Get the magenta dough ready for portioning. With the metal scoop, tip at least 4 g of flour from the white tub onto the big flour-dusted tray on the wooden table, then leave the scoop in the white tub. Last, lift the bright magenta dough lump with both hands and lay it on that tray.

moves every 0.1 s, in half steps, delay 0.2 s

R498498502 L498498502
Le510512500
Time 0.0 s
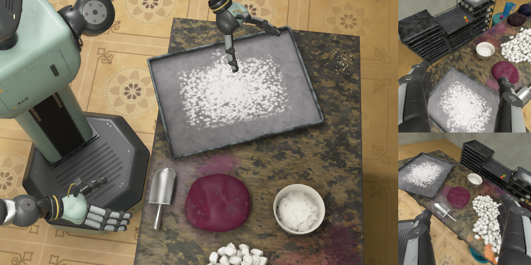C567 R433860353579556524547468418126t500425645i523574647m500574647r477574647e311854325 L528847458557568453428513432126t500576645i523426647m500426647r477426647e448806555

Le524534502
Le532546502
L498498500e535546498
R496500499 Le535546496
Le534544494
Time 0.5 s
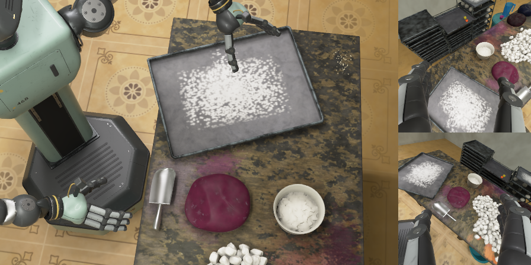C567 R433859353579556524547469418126t500425645i523574647m500574647r477574647e312854325 L528847458557568453428513432126t500576645i523426647m500426647r477426647e452812556

Le534544492
Lt500498500i500502500m500502500r500502500e533538488
R498498502 L505502495500496500500t500495500i500505500m500505500r500505500
L515510486497492504500t500492500i500508500m500508500r500508500e523494484
L529522473494484509500t500490500i500510500m500510500r500510500e531476475
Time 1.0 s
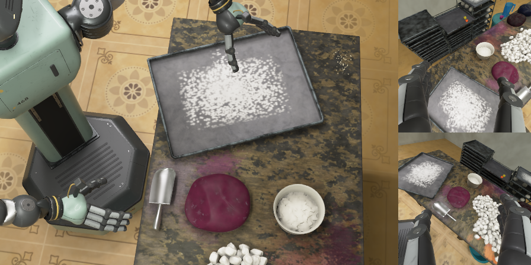C567 R433860353579556524547469418126t500425645i523574647m500574647r477574647e311854325 L528847458557568453428513431126t500575645i523427647m500427647r477427647e460824555

L546534458490476512500t500490500i500511500m500511500r500511500e550476458
L557544445487468514500t500491500i500511500m500511500r500511500e576498439
L558546439487466516500t500493500i500511500m500511500r500511500e591524423
L545540445489470514500t500494500i500511500m500511500r500511500e582542428
L529532454490476510500t500494500i500511500m500511500r500511500
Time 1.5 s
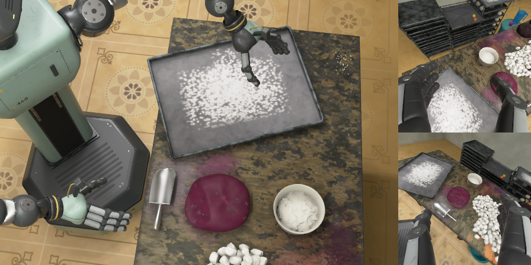C567 R433860353579556524547468418126t500425645i523574647m500574647r477574647e311854325 L540856447558570460443500418101t500561646i523443647m500443647r477443647e472821545

L519526461493480507500t500493500i500511500m500511500r500511500
L515522464493482507500t500492499i500511500m500511500r500511500
Re502500498 L509518471495486505500t500491499i500512500m500512500r500512500e533534453
Re502500498 L504510480497492504500t500490500i500512500m500512500r500512500e518510471
Re502500498 L501502484498494502500t500490500i500512500m500512500r500512500e512498480
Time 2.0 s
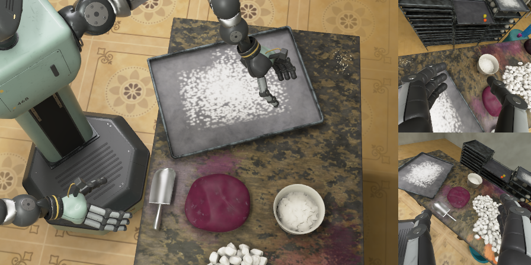C567 R433860353579556524547468418126t500425645i523574647m500574647r477574647e311854325 L548865436558573465462487409076t500552645i523459647m500459647r477459647e489833528

L500504488498494502500t500490500i500505500m500505500r500505500e510500479
L501506486498494502500t500490500i500505500m500505500r500505500e508500481
Re502500498 L501508486500494502500t500490500e510496479
L501506486498494502500t500489500
L501504486498494502500t500496499i500504499m500504499r500504499
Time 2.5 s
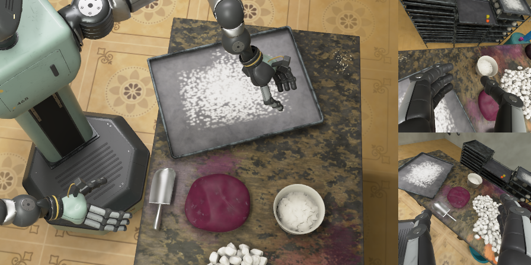C567 R433859353579556524547468418126t500425645i523574647m500574647r477574647e311854325 L549867431558574467467485407050t500539645i523471647m500471647r477471647e492834522

L499508486497494504500t500486497i500508498m500508498r500508498
L500506488497494504500t500498500i500500499m500500499r500500499
L500506488497494504500t500497500i500499500m500499500r500499500
L499508484497494504500t500501501i500496501m500496501r500496501
R494498501 L497524459495484507500e519494451
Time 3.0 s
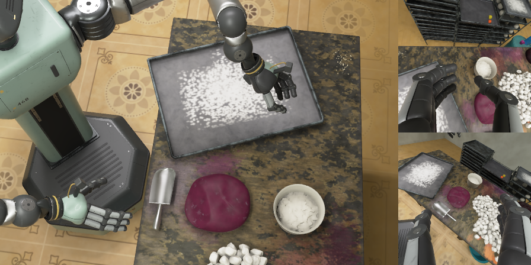C567 R433860353579556524547468418126t500425645i523574647m500574647r477574647e311854325 L550870428558575469473482405034t500528644i523476646m500476646r477476646e494834518

R492496499 L495542428489470514500e529490420
R491494496 L486550410487466516500e533490398
R487492494 L476554410487464516500e525492399
R480486496 L463552414487466516500e519488398
R476484498 L454546420487466516500e509484404
